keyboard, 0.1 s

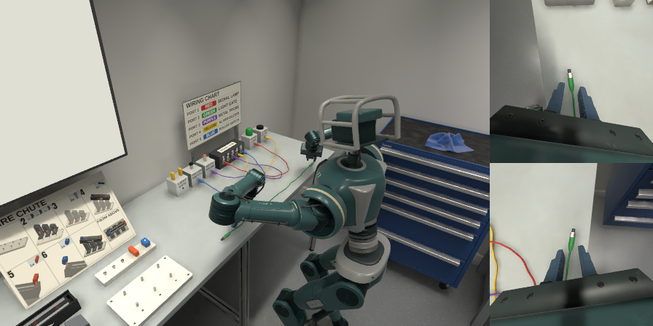R 368 849 1455, 17 85 50, 95 0 -31, 27. L -52 845 937, -45 85 -28, -53 0 85, 27. Base. Camera 1774, 0 52 86, 100 0 0

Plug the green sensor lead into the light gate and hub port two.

R> d3 f13 w7 e1 L> a5 f13 s2
